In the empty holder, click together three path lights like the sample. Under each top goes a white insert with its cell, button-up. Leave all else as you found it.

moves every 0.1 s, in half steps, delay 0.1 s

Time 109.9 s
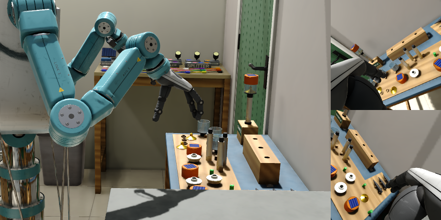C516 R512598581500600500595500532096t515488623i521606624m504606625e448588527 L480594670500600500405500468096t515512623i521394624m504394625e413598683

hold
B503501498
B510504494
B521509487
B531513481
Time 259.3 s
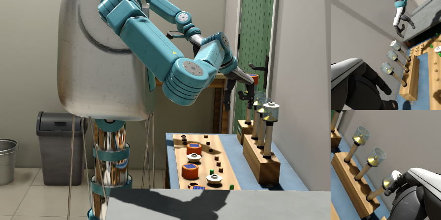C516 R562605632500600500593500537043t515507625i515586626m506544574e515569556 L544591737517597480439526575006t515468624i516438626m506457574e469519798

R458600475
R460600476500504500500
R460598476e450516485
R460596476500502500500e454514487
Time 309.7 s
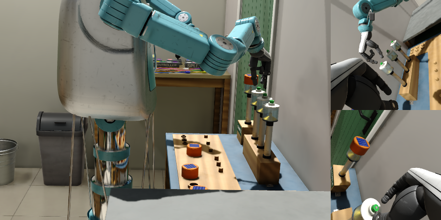C516 R588592687500600501576499566012t515527625i515566625m506543571e540559605 L545591737517597480439526575006t515468624i516438626m506457574e469518798

R455504409500512502500t500486500i500513500m500500502e483518408
R451512405500512500500t500483500i500517500
R449522405498512500500t500484500i500516500
R451530409498514502500m500500501
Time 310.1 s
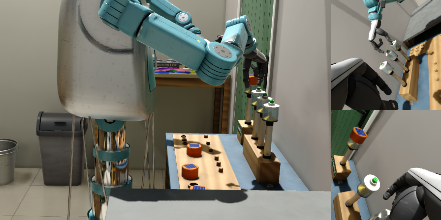C516 R580592672500600502580499560026t515518625i515576625m506543573e537563587 L545591737516597480439526575006t515468624i516438626m506457574e469519798

R451540413498514502500
R451550419500514502500
R451556421500514502500
R451560425498512502500
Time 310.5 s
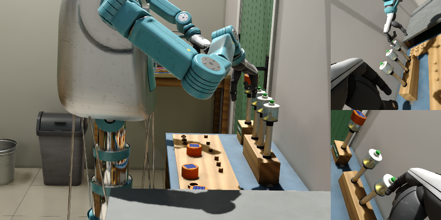C516 R569600651500600501586499551046t515505625i515589625m506543574e526569569 L545591737517597480439526575006t515468624i516438626m506457574e469519798

R451560427498512500500
R453562427500512500500
R453562425500514500500e429494437
R451560425498514500500
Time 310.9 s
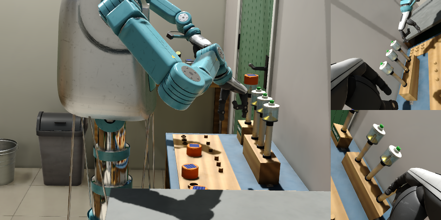C516 R558613635500600501591499542046t515505625i515589625m506543574e511572555 L545591737517597480439526575006t515468624i516438626m506457574e469519798

R451560425498512500500
R453562427500512502500
R453560427500514502500
R453560425500514500500
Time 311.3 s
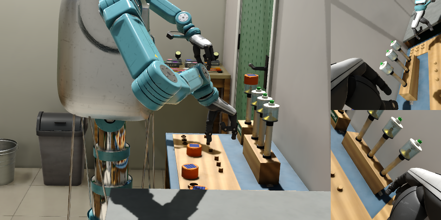C516 R548626619500600501594500533046t515505625i515589625m506543574e496568543 L544591737517597480439526575006t515468624i516438626m506457574e469519798

R453560425498512500500
R453560427498512500500
R457556433500512500500
R463548442500510500500
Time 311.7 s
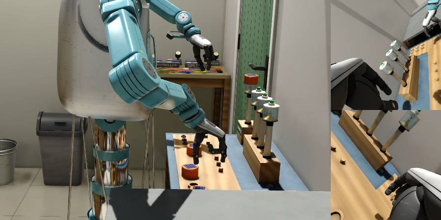C516 R538639603500600500597500524046t515505625i515589625m506543574e483563536 L544591737517597480439526575006t515468624i516438626m506457574e469519798

R471538456500508500500
R482530474
R492520488
R498510496500502500500
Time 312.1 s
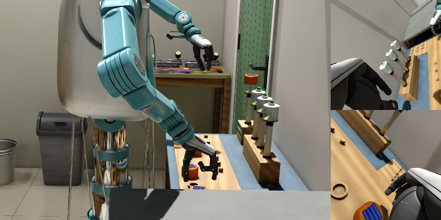C516 R531648593500600500598500519046t515505625i515589625m506543574e478560534 L544591737517597480439526575006t515468624i516438626m506457574e469519798

hold
hold
hold
R500508500
R500520500t500501500i500497500
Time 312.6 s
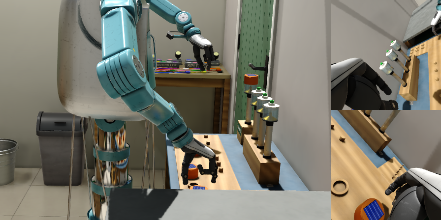C516 R531649593500600500598500518046t515505625i515589625m506543574e477560534 L544591737517597480439526575006t515468624i516438626m506457574e469519798

R500530500t500504500i500495500
R500534500i500495500e506518510
R500528502i500495500
R502520500t500503500i500495500
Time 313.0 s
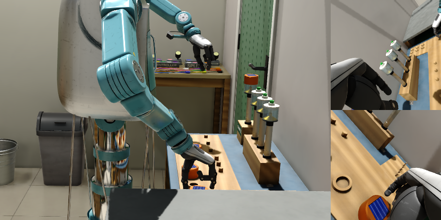C516 R531654593500600500598500518043t515507625i515585625m506543574e478564536 L544591737517597480439526575006t515468624i516438626m506457574e469518798

R500512500t500503500i500495500
Ri500495500
Rt500503500i500495500
Rt500499500i500499500
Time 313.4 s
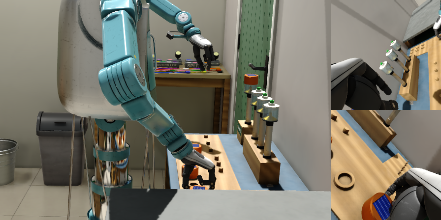C516 R531657593500600500598500518036t515510625i515578625m506543574e478566537 L544591737517597480439526575006t515468624i516438626m506457574e469518798

Rt500504500i500496500m500500499
Rt501510499i501491499m500500497
R498498500t501514499i501488498
R500486500i501488498m500500497
R502470500t501514499i501486498m500500497
R510452504m500500497
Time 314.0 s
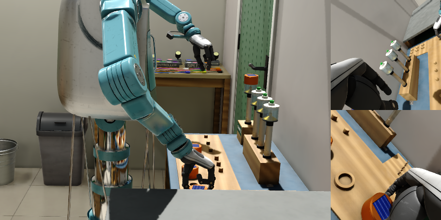C516 R531656593500600500598500518034t515512625i515577625m506543571e478565536 L544591737517597480439526575006t515468624i516438626m506457574e469518798

R520440512500498502500t501515498m500500497
R538432522500496502500m500500497
R554426531500494500500
R562424535500492500500m500500497
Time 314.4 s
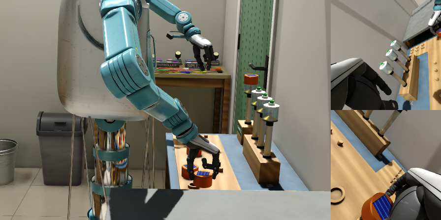C516 R535644595500600500598500519033t515512624i515577625m506543568e481560534 L544591737517597480439526575006t515468624i516438626m506457574e469518798

R562424537500492500500
R562424537500494500500
R564424537500494500500t500514499m500501498
R564424539500494500500
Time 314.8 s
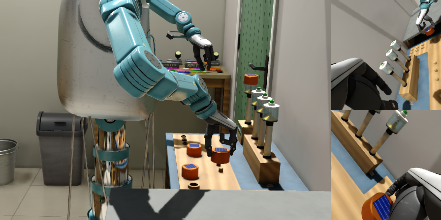C516 R548628603500600500597500524033t515512624i515577625m506543565e489559536 L544591737517597480439526575006t515468624i516438626m506457574e469518798

R564424539500494500500e560500523
R564428539500492500500e564498527
R566430541500492498500e566498533
R567432543500494498500
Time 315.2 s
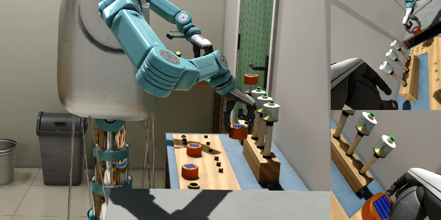C516 R562612611499600500596501529034t515512625i515577625m506544563e501560541 L544591737517597480439526575006t515468624i516438626m506457574e469518798

R569432545500494500500
R569436547502494500500
R569438549500494500500
R569440549500494498500
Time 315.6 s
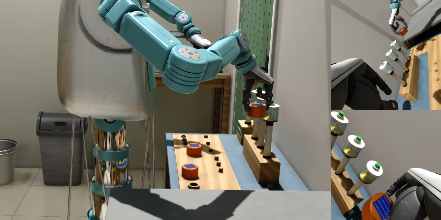C516 R577598621500600500594500534034t515512625i515577625m506544563e516559550 L545591737517597480439526575006t515468624i516438626m506457574e469518798

R567444547500494498500
R558464541500494500500
R546486533500494500500
R528508518
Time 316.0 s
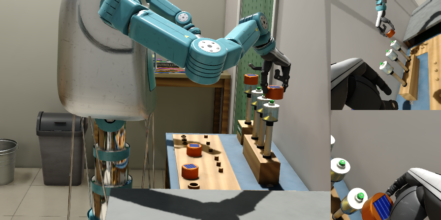C516 R591587630500600500593501538034t515512625i515577625m506544563e529556562 L545591737517597480439526575006t515468624i516438626m506457574e469518798

R510520506500498498500
R502516500
R500506498
hold
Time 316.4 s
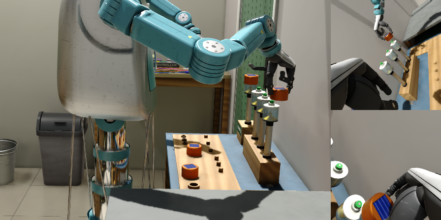C516 R594589633500600500592500540034t515512625i515577625m506544563e530557565 L544591737516597480439526575006t515468624i516438626m506457574e469518798

hold
R494502514
R488504528
R484510536502500500500
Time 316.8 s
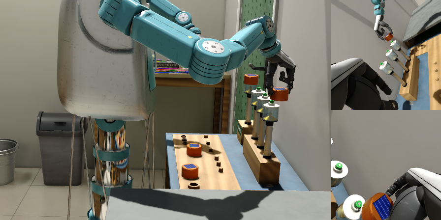C516 R594589634500600500592500540034t515512625i515577625m506544563e530557566 L544591737517597480439526575006t515468624i516438626m506457574e469518798

R484516536
R488524524
R494528510e498506502
R500524500
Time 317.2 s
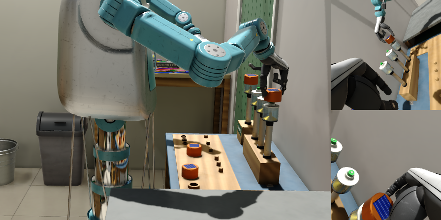C516 R591593641500600501592500540034t515512625i515577625m506544563e531560569 L544591737517597480439526575006t515468624i516438626m506457574e469518798

R502516498
R500516500
R500514500
R500510500
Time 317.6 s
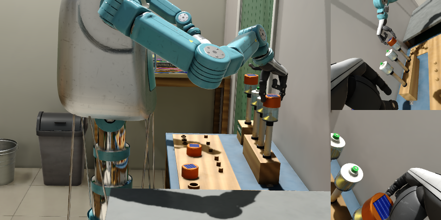C516 R591597641500600501592500540034t515512625i515577625m506544563e530561569 L544591737517597480439526575006t515468624i516438626m506457574e469518798

hold
hold
hold
Rt501507499i501493499
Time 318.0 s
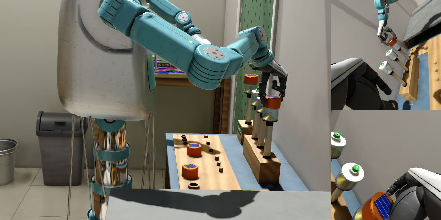C516 R591598641500600501592500540034t514512624i515577625m506544563e530561569 L544591737517597480439526575006t515468624i516438626m506457574e469518798

R500508498t501500500i500499500
Rt500499500i500501500
Rt500499500i500502500
R500502500t500498500i500502500
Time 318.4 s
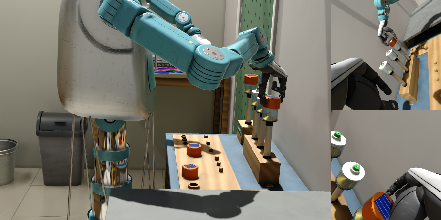C516 R591599641500600501592500540036t515510624i515578625m506544563e530561569 L544591737516597480439526575006t515468624i516438626m506457574e469519798

Rt500498500i500502500
Rt500493500i500509500m500499504
R500494500t500495500m500499507
R500480500t500497500m500499507
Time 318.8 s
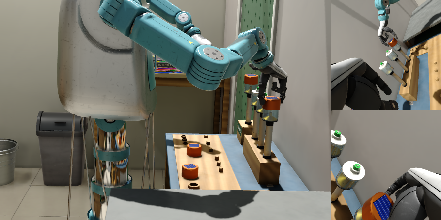C516 R591599641500600501592500540040t514508624i515582625m506544564e530562569 L544591737517597480439526575006t515468624i516438626m506457574e469518798

R494464500t501500500i500502500m500500506
R478454500m500500504
R456454499m500500503
R426468497
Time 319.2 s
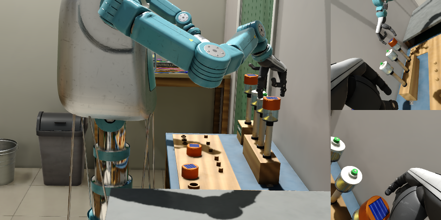C516 R589592641500600501592499540046t515505624i515588625m506543572e531559568 L545591737517597480439526575006t515468624i516438626m506457574e469518798

R406490497
R400520497
R408548497
R422570497498500502500m500500501e462532478
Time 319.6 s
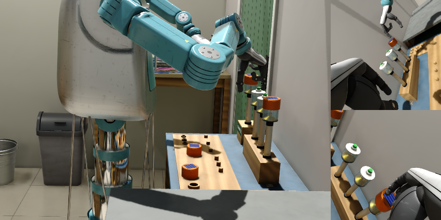C516 R573589640501600501592499540046t515505624i515588625m506543574e526561562 L544591737517597480439526575006t515468624i516438626m506457574e469519798

R434584497
R438588497
R438588497
R438588497
